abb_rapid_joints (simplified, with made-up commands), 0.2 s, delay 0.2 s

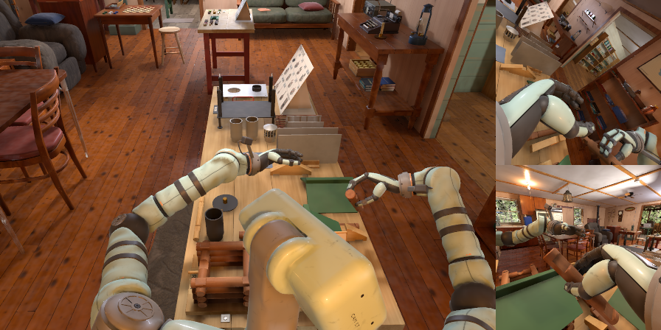R joints 76 42 -21 62 148 -99 19, 611 -117 254, -46 64 -62, 62 73 28, 20, tips 13 23 104, 18 55 105, 4 55 105. L joints 74 51 -38 90 99 -34 97, 663 45 314, 0 -100 0, -96 0 26, 38, tips 13 -14 104, 18 -65 105, 4 -65 105. Torso joints 151. Base. Camera -110 -33 836, 79 22 -58, 27 -96 0
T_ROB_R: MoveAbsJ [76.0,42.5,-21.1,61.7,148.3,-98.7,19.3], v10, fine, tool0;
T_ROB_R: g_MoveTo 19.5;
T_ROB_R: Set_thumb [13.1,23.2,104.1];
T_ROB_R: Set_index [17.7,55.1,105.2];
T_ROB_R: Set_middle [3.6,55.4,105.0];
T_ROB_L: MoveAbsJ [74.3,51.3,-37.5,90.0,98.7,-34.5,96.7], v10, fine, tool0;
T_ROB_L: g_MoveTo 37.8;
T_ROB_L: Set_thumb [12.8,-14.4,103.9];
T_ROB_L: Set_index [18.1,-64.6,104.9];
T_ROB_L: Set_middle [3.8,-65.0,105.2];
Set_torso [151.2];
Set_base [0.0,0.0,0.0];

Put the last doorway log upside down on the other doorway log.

T_ROB_R: MoveAbsJ [75.6,42.5,-21.7,70.1,137.2,-75.5,38.4], v200, fine, tool0;
T_ROB_R: g_MoveTo 4.0;
T_ROB_R: Set_thumb [14.1,37.7,99.6];
T_ROB_R: Set_index [17.3,46.7,102.4];
T_ROB_R: Set_middle [3.7,50.1,102.9];
T_ROB_L: g_MoveTo 37.9;
T_ROB_L: Set_thumb [12.9,-14.2,103.9];
